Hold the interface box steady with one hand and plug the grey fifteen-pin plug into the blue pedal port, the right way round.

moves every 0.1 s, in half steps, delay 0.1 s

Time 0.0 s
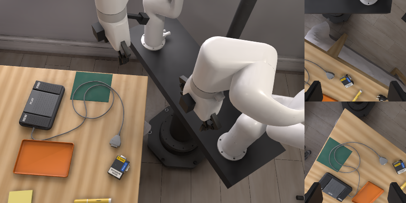C561 R481670386500600500552500414089e510643480 L539674336500600500552500414089e628658314

hold
R501508494500510500500 L496502501502492503500
R500522487500526500494 L490506500506478505500
R501544474500546500500 L483514501512458509500
R499562466500564500490 L474520499519440511496
R500572460500576500500 L470522500523430513500
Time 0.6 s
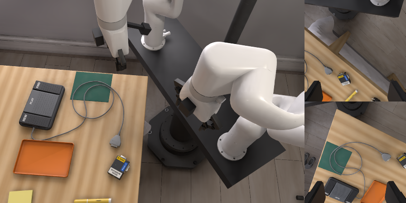C561 R481678382500600500525500403079e510643479 L535676336494600506572509431088e632659316

R501572459500580500497 L469522499524428512496
R501572459498582501500 L468522501527426509500
R501572459498580501496 L468522501530428507500
R500572460498580501500 L470522500533430507500e532512519
R500574457500580500496 L468524501535430506496e530512520
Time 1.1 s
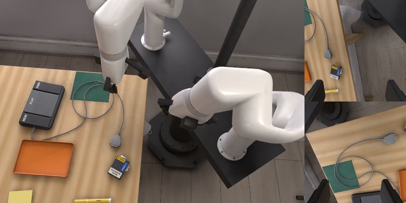C561 R481696371500600501456500410072e508644473 L527682337479595521597524490084e640660322

R500574457500580500500 L470522500537430502500e528510524
R498572458498580501496 L468522501540432500500
R498572458498580501500 L469522499542434498500
R501572459498580501496 L469522499543434497497
R501572459498582501500 L468522501545436493500
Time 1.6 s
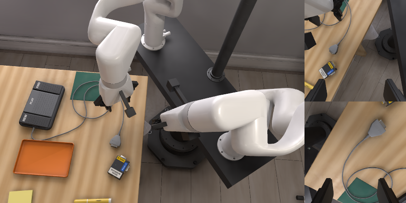C561 R481712362500600501411501453061e506647466 L520686337465587534587517546078e644661327

R500570460498580501500 L468522501548438491500
R498568461497574500500 L470522500547444492500
R499560466497564500497 L476518498540452492500
R501542474498550501500 L481514502532464493500
R500530480498538501500 L486510501525474496500
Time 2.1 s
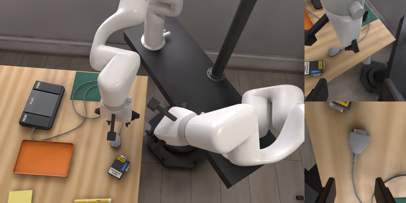C561 R481730352500600501402500519057e504652455 L513692337452575545553484583077e645660334

R499518488498524501500 L492506499516484498500
R499510496
R502502499
hold
hold
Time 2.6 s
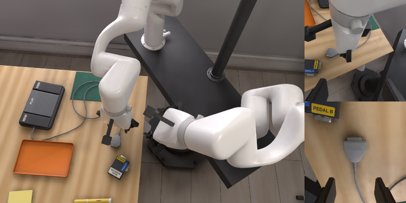C561 R481732350500600500404500529057e504653453 L512692337450573547547477585077e646660334

R500514500500500500490
R500530500500500500480
R501544502
R501542502500498500493
R501536502
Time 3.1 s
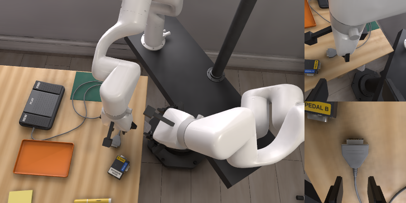C561 R482739350500600500404500528031e504654452 L512692337450573547547478585077e646660334

R500530500
R500516500
R500506500
R500502500
hold
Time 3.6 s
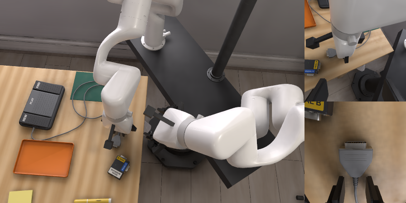C561 R482743351500600500404500528031e504654451 L512692337450573547547478585077e646660334

R500500500500500500469
hold
hold
hold
hold
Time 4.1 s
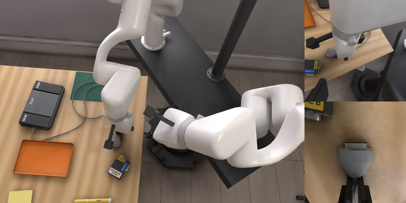C561 R482743351500600500404500528007e504654451 L512692337450573547547478585077e646660334

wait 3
R500486500 L496504501508492497497
R500470500 L488510501516484495500
R500452497498504497500 L481516502528474491500
R503448498494510492500 L474518499537468489500
R506450501487524480500 L473520498542466486500
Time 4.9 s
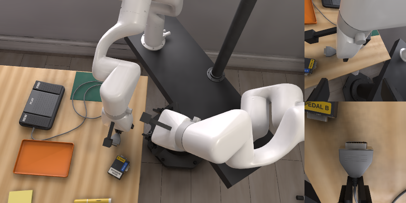C561 R482736350502600498405502531007e504653454 L508695337446567551532460586074e644659335

R510452503479536466500 L472520499545466486500
R511458504474544459500 L473518501543466487500
R514464502472548456500 L473520501543468484496
R515464503470550455500 L473518501545470483500e483492485
R511464501469550453500 L474520499545470483495
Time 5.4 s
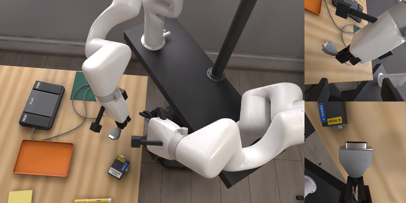C561 R485725351528592472428539557007e504647466 L501699337439554558501428569070e639656333

R512462503469550453500 L474520499547472482500
R514462502470550455500 L473518501547474482500
R511462501470550455500 L472518499547476482500
R510464503470550455500 L473518501547476482500
R507462502470550457500 L473518501548478481500
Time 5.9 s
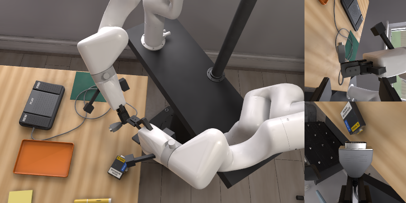C561 R488715351540565436479575563007e509643479 L495704337433540563475409532069e632653329

R510462503470548457500 L474518499548480481497
R512462503469548456500 L474518499550482480500
R508464504472548456500 L474518499548484481496e463492481
R507466502475544461500 L477518500544486482500
R506470501480536467500 L482514499536490485500
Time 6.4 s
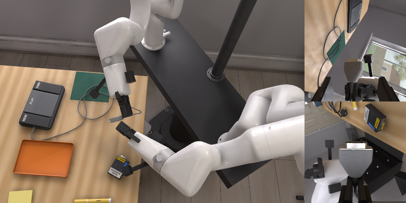C561 R490706352525533409531586540007e515642489 L488709337430525566457411488065e623650325

R504480502483528475500 L486510498527492489500
R501484502488520481500 L489506499520494493500
R503492500493510490500 L494502499
R500496500498504497500
R500500500 L500500500500500500500
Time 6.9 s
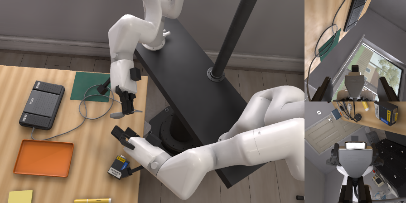C561 R491703353515522404548584527007e516642492 L486710337428519567453416473065e618649324

hold
hold
hold
L494500515502500499497
L487500530502502499495
L484502542500502497500
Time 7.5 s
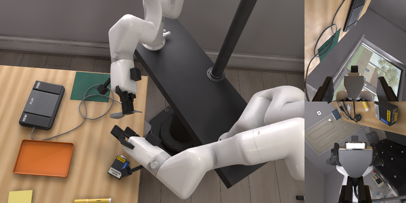C561 R491703352515523404548584527007e516642492 L485710340429519567452417473060e617649324

L482500536
L486500531
L488500527
L494500512502500499500
L496500508502500499470
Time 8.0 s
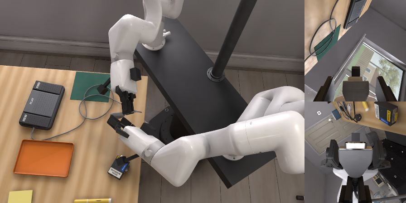C561 R491703352515523404548584527007e516642492 L482711347429520567451417473060e614648325

L498500501500500500500
L500500500
hold
R500500500500500500523
hold
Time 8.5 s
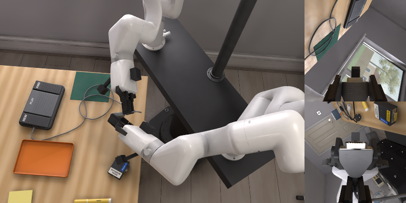C561 R491703353515523404548583527008e516642492 L481710347429520567451417473039e614648325

hold
hold
R500500503500500500505
R498496514
R495494526500500500508e502500529
